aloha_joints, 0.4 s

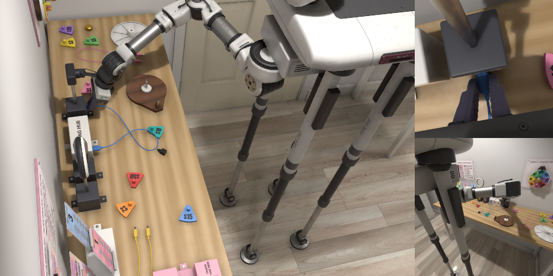R joints 74 100 -110 102 -100 47 -146, 780 -233 51, 41 -3 -91, -3 -100 2, 16. Torso joints 655. Camera 837 940 1408, -26 -55 -79, -95 28 11
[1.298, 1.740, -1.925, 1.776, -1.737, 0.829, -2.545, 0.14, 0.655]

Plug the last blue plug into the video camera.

[1.300, 1.739, -1.927, 1.778, -1.740, 0.826, -2.544, 0.31, 0.655]
